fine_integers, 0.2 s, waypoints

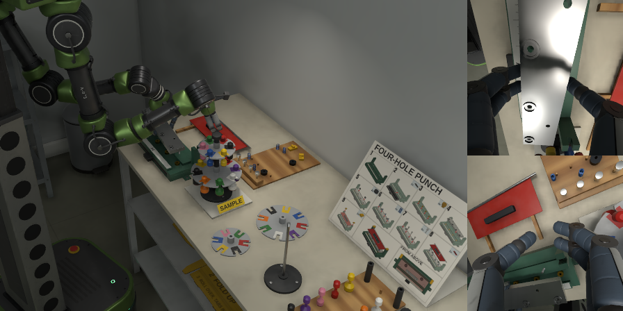R 485 -391 985, 39 -2 -92, -53 -82 -21, 22, tips 0 -20 145, 12 19 146, -12 18 146. L 414 -198 916, 5 5 -100, 93 -36 3, 50, tips 0 33 145, 12 -34 147, -12 -34 146. Base. Camera -719 -1515 2038, 62 53 -58, 66 -75 2
48497,-39065,98538,-28451,8962,-5854,2173,0,-2020,14533,1152,1877,14628,-1151,1849,14626,41363,-19778,91633,-25722,-17743,-1098,5047,0,3318,14454,1152,-3444,14651,-1152,-3433,14636,0,0,0

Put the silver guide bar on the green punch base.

48556,-39069,98510,-28456,8962,-5850,2158,0,-2028,14529,1152,1890,14623,-1151,1885,14637,41506,-20192,89611,-25168,-18842,31,3578,0,245,13364,1151,-852,13962,-1151,-838,13923,-2,-4,2
